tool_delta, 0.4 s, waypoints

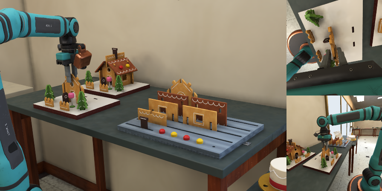R -328 352 1593, 0 100 1, 65 0 76, 22. Camera 474, -1 27 96, 100 4 0

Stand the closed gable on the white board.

R495502455500500500500
